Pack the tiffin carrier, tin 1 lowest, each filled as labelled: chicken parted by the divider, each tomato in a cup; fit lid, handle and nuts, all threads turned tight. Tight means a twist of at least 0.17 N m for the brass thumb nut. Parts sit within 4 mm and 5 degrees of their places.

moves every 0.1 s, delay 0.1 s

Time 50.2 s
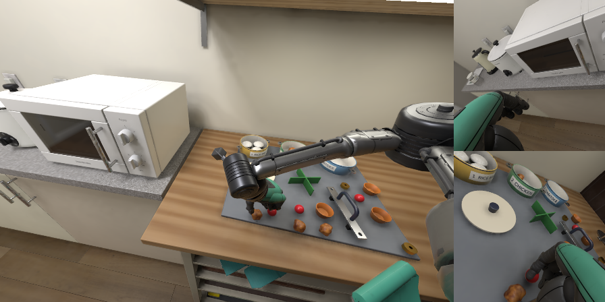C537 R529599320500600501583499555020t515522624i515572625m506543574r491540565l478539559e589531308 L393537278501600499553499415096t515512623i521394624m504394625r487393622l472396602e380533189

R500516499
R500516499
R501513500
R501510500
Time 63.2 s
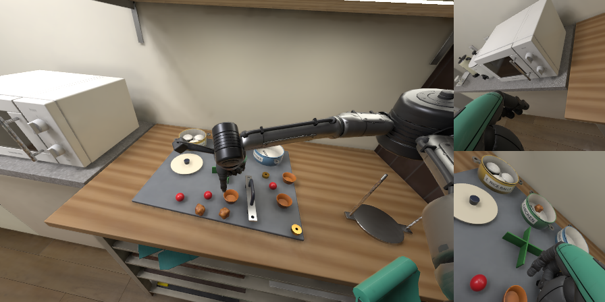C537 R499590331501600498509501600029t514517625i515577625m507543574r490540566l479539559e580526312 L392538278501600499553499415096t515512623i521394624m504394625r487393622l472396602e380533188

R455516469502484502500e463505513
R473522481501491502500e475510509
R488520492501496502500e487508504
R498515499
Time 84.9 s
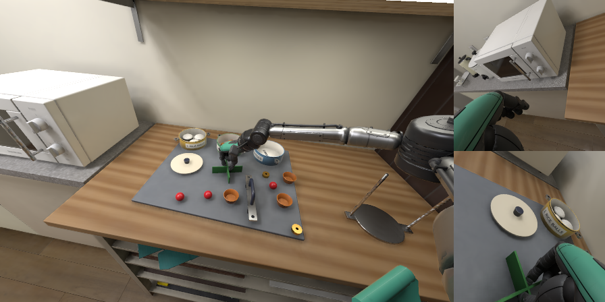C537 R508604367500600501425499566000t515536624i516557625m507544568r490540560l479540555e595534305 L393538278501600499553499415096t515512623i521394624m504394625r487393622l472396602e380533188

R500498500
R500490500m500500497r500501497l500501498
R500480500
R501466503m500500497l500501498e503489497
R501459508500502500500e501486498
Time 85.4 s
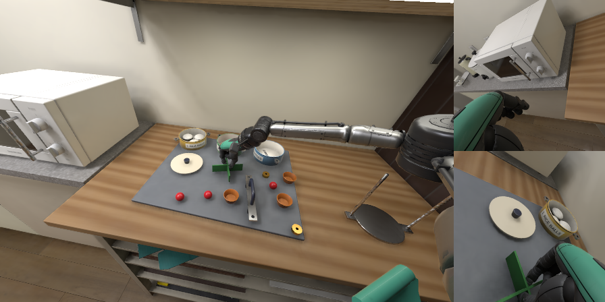C537 R508599367500600502425499566000t515536624i516557625m507544565r491541557l479541552e595532304 L393538278501600499553499415096t515512623i521394624m504394625r487393622l472396602e380533188

R502466520500511500500m500501498r499501499e493486503
R503481531500521500500
R504493542500528500500
R504500546500531500500t502511497r500502499l500501499
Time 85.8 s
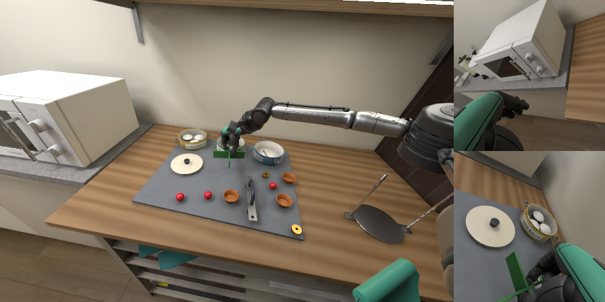C537 R509588374500600501435499576000t515536624i516557625m507545563r490541557l478541551e593529306 L392538278501600499553499415096t515512623i521394624m504394625r487393622l472396602e380533188

R504502549500531500500
R505502548501531500500
R505502546501529500500e461497514
R504502542501527500500
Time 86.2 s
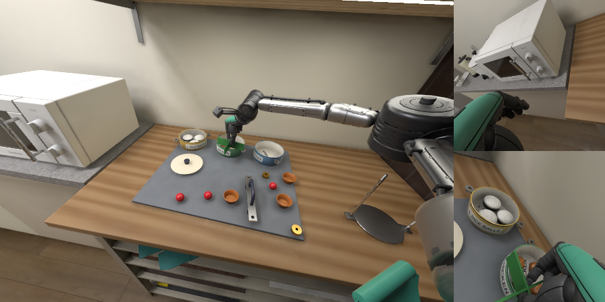C537 R511589395500600500477500597000t515536624i516557625m507545563r490543556l478542551e577528313 L392538278501600499553499415096t515512623i521394624m504394625r487393622l472396602e380533188

R503501533501521500500
R502501523501515500500
R502500512
R501500504
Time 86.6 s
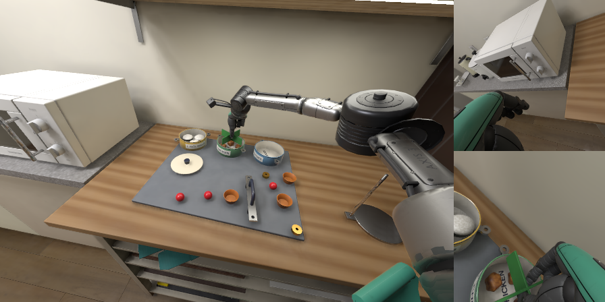C537 R512589406499600500503500600000t515536624i516557625m507545563r490543556l478542551e566529316 L393538278501600499553499415096t515512623i521394624m504394625r487393622l472396602e380533188

hold
hold
hold
hold
R500505500499502500500
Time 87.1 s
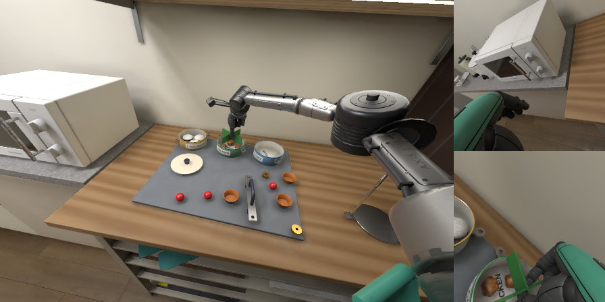C537 R512590407499600501503499600000t515536624i516557625m507545563r490543556l478542551e566529316 L392538278501600499553499415096t515512623i521394624m504394625r487393622l472396602e380533188

R500510501499503501500
R499514501499503502500
R500514501
R500515500500501501500
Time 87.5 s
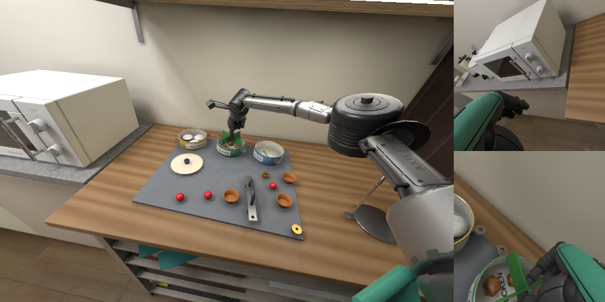C537 R512593407498600499506501600000t515536624i516557625m507545563r490543556l478542551e564531316 L392538278501600499553499415096t515512623i521394624m504394625r487393622l472396602e380533188

R500514500
R500514500
R500514500
R500512500
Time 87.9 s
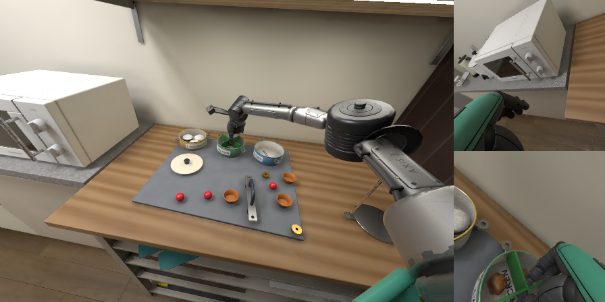C537 R512599407498600499507501600000t515536624i516557625m507545563r490543556l478542551e564534317 L392538278501600499553499415096t515512623i521394624m504394625r487393622l472396602e380533188

R500509500
R500505499
hold
hold
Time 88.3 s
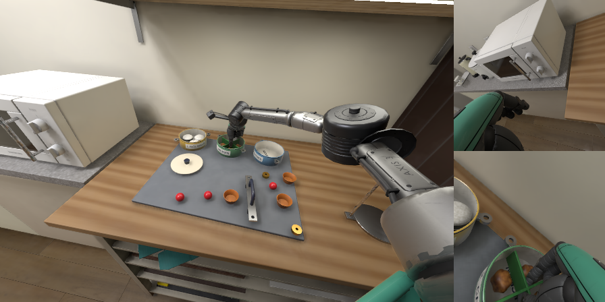C537 R512603407498600499507501600000t515536624i516557625m507545563r490543556l478542551e563536317 L392538278501600499553499415096t515512623i521394624m504394625r487393622l472396602e380533188

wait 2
R500500500t501506498i501495498
Rt499500500i500499500
Rt500499500i500501500
Rt500498500i500501500
Rt501498500i500502500
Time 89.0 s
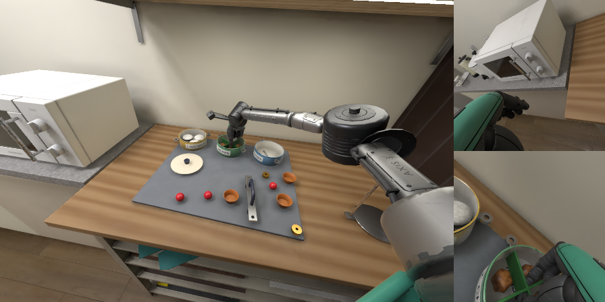C537 R512603407498600499507501600003t515534624i516558625m507545563r490543556l478542551e563536317 L392538278501600499553499415096t515512623i521394624m504394625r487393622l472396602e380533188

Rt500497500i499503500
Rt500496500i499504500
Rt500498500i499504500
hold
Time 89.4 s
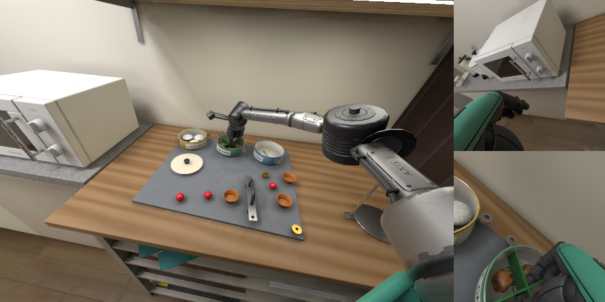C537 R512603407498600499507501600008t515531624i515562625m507545563r490543556l478542551e563536317 L392538278501600499553499415096t515512623i521394624m504394625r487393622l472396602e380533188

hold
Ri500500499m500499503r500498502l500498502
Ri500499500m500500504r500499504l500499503
Rm500499508r500498507l501498506
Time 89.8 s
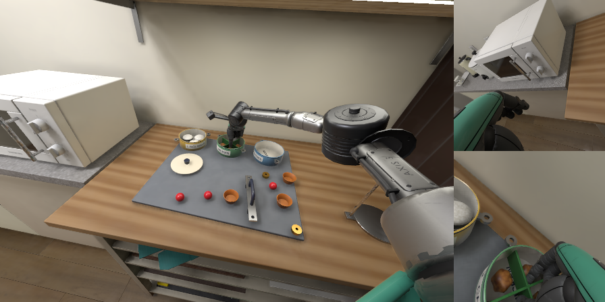C537 R512603407498600499507501600008t515531624i515563625m507544565r490542557l478541552e563536317 L392538278501600499553499415096t515512623i521394624m504394625r487393622l472396602e380533188

Rr500499506l501498504
Rm499501504r500500504l500500502
R500498500m499500502r500500502l500500502
R500489500m500500502r500500502
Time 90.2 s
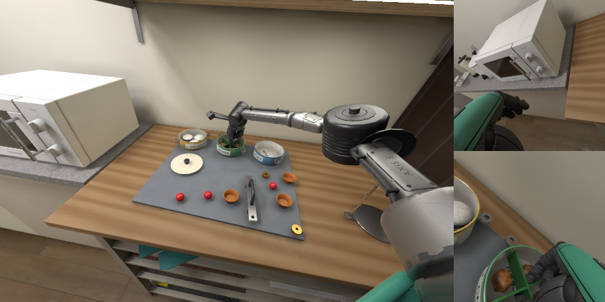C537 R512603407498600499507501600008t515531624i515563626m506544571r490541563l478540556e563536317 L392538278501600499553499415096t515512623i521394624m504394625r487393622l472396602e380533188

R501479498m500500502e505488499
R508470488500501500500m500500502r500500502l500500502e519481496
R516468476r500499501e534477491
R526477461500502500500
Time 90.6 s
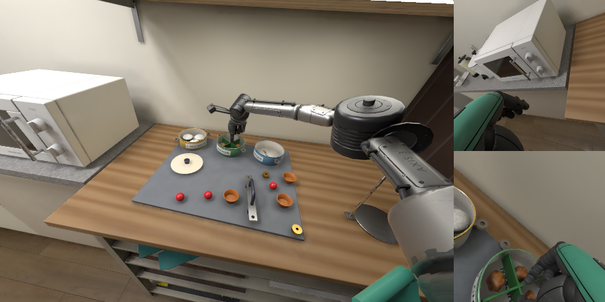C537 R514594404498600500508500600008t515531624i515563626m506544573r490541565l478540558e566532316 L393538278501600499553499415096t515512623i521394624m504394625r487393622l472396602e380533188

R534491449500503499500m500500501l501499501
R538501442499504499500
R538502441499504499500
R537502441499504500500e551504467
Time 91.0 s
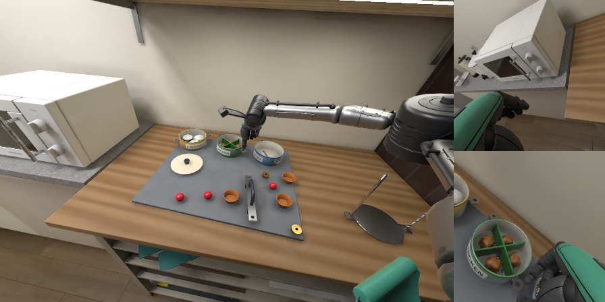C537 R526590385498600501512499599008t515531624i515563625m506544574r490540566l479539560e587527309 L392538278501600499553499415096t515512623i521394624m504394625r487393622l472396602e380533188

R537502441499504499500
R537501441499503499500
R537503442499503499500
R532510450499503499500
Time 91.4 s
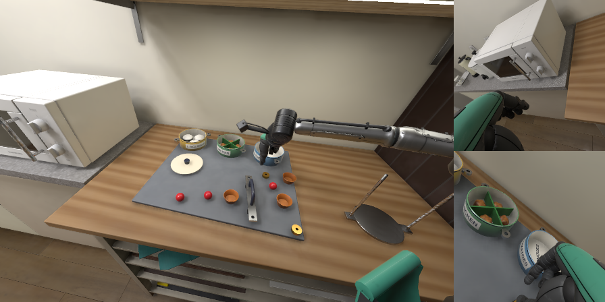C537 R541591362499600502517498599008t515531624i515563625m506544574r490540566l479539560e608531294 L392538278501600499553499415096t515512623i521394624m504394625r487393622l472396602e380533188

R525518460499503499500
R515522476
R507521490
R502513498
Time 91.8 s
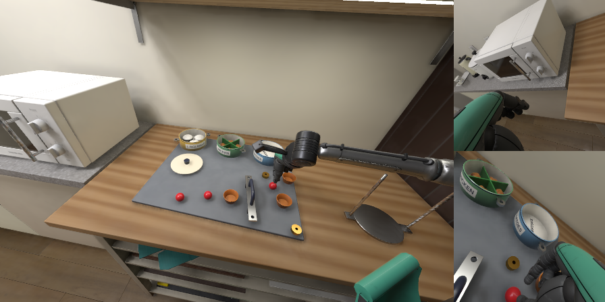C537 R550598349500600502520498598008t515531624i515563625m506544574r490540566l479539560e618538280 L392538278501600499553499415096t515512623i521394624m504394625r487393622l472396602e380533189

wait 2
R500500500
hold
Rt500495500i500505500
Rt500490500i500510500
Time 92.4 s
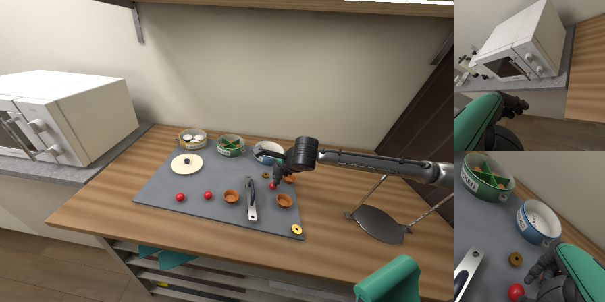C537 R550600349501600501520499598009t515530624i515563625m506544574r490540566l479539560e618538280 L392538278501600499553499415096t515512623i521394624m504394625r487393622l472396602e380533188

hold
hold
hold
hold
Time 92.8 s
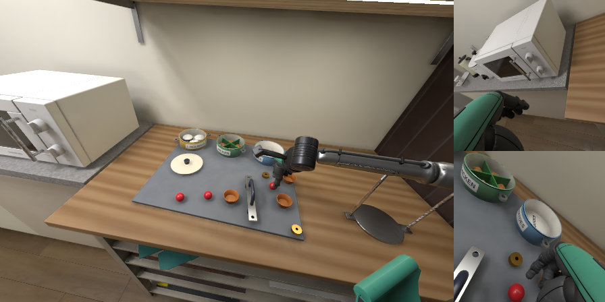C537 R550600349501600501520499598022t515521624i515573626m506544574r490540566l479539560e618538280 L392538278501600499553499415096t515512623i521394624m504394625r487393622l472396602e380533188

R500504500
R501511500
R501516500
R501515500
R500510500
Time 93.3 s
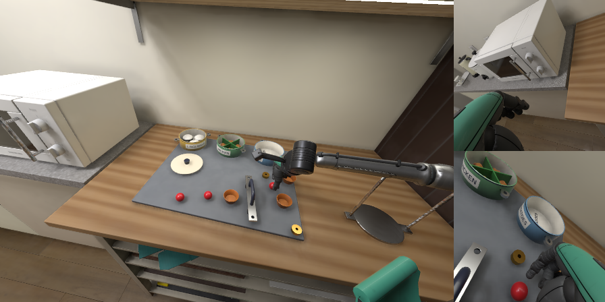C537 R551604349501600501520499598023t515521624i515573626m506544574r490540566l479539560e618538281 L392538278501600499553499415096t515512623i521394624m504394625r487393622l472396602e380533188

R500505500
hold
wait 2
Rt500506500i500494500
Rt500512500i500489500
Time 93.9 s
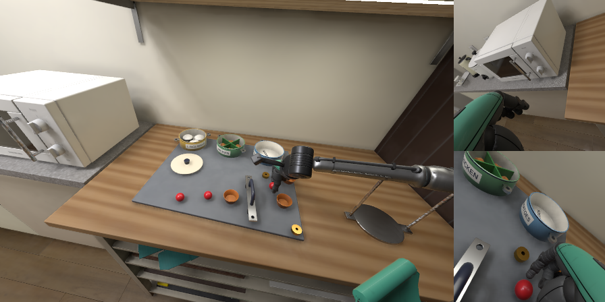C537 R551607349501600501520499598023t515521624i515573626m506544574r490540566l479539560e617539281 L392538278501600499553499415096t515512623i521394624m504394625r487393622l472396602e380533188

Rt500512500i500488500
Rt500502499i500497499
Rt501503498i501496498m500500498r500501498l500501498
Rm500500497r500500497l500500497
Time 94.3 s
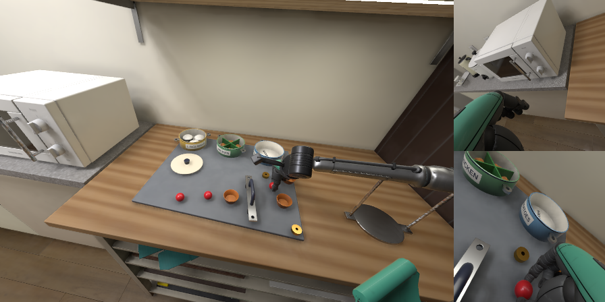C537 R551606349501600501520499598012t515528625i515565626m506544574r490540566l479539560e617539281 L392538278501600499553499415096t515512623i521394624m504394625r487393622l472396602e380533188

Rt501507499i501494499
Rm500500497r500500497l500500498
Rm500500497l500501498
Rt500506499i500494499
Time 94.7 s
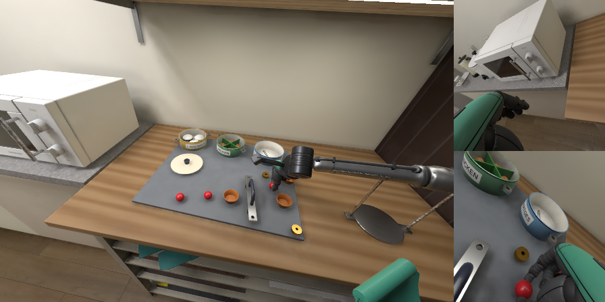C537 R551607349501600501520499598011t515529624i516565625m506544571r490540562l479539556e617539281 L392538278501600499553499415096t515512623i521394624m504394625r487393622l472396602e380533188

hold
R500498500
R501491501
R504484502500501501500
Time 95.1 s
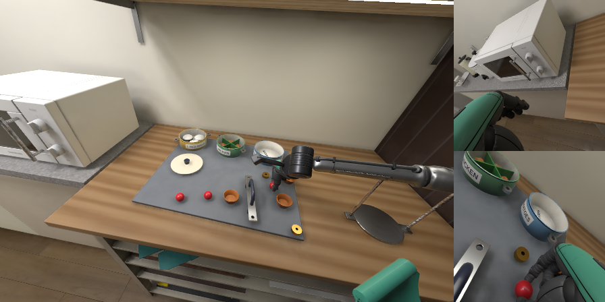C537 R551606349501600501520499598011t515529624i515565626m507544569r490540561l479540555e617539281 L392538278501600499553499415096t515512623i521394624m504394625r487393622l472396602e380533188

R515480509500506501500
R527483515500512500500
R535488520500515500500
R536493520500515500500
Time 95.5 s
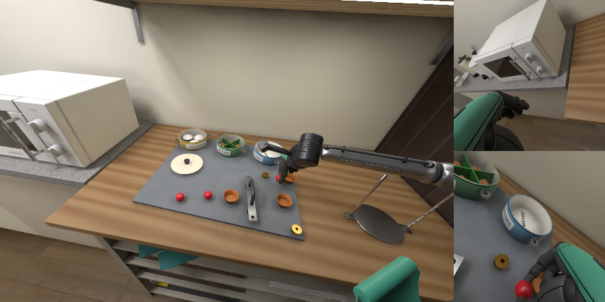C537 R558599353500600501530499595011t515529624i515565626m507544569r490540561l479540555e619539279 L392538278501600499553499415096t515512623i521394624m504394625r487393622l472396602e380533188

R529497516500512500500
R520498511500509500500
R510499505
R504499502
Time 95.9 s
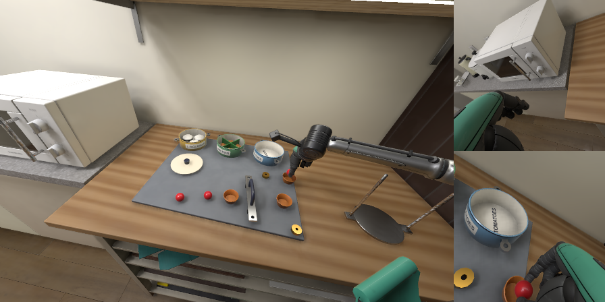C537 R569598359499600501544500590011t515529624i515565626m507544569r490540561l479540555e620539277 L392538278501600499553499415096t515512623i521394624m504394625r487393622l472396602e380533188

R501500500500500499500
hold
hold
R499508500
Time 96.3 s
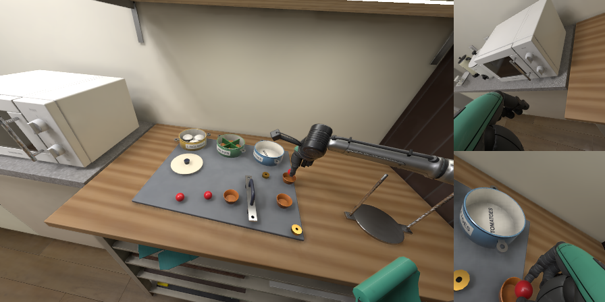C537 R569598359500600501545499589011t515529624i515565626m507544569r490540561l479540555e620539277 L392538278501600499553499415096t515512623i521394624m504394625r487393622l472396602e380533188

R499515500
R499517500
R499511500
R500506499
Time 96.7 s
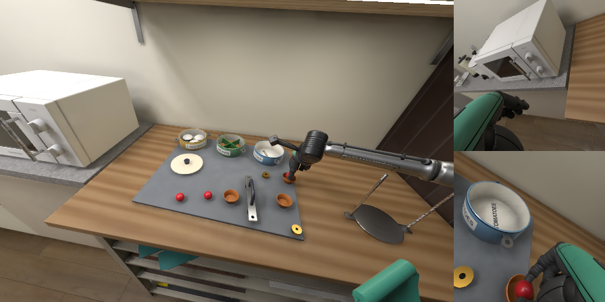C537 R569603359500600501545499589011t515529624i515565626m507544569r490540561l479540555e619539278 L392538278501600499553499415096t515512623i521394624m504394625r487393622l472396602e380533188

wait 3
Rt501504499i501496499r500501499
Rt500501500i500499500r500501500
Rt500499500i500501500r500499500
Rt500498500i500502500r500499500
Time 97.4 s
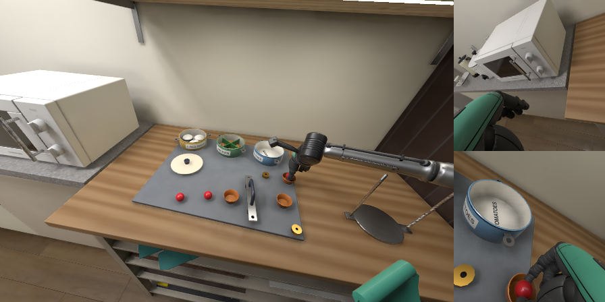C537 R569604359500600501545499589010t515529624i515565626m507544569r490541561l478540555e619539279 L392538278501600499553499415096t515512623i521394624m504394625r487393622l472396602e380533188

Rt500497500i500503500
hold
R500501500
R500496500t500497500i499503500
R500491500t500496501
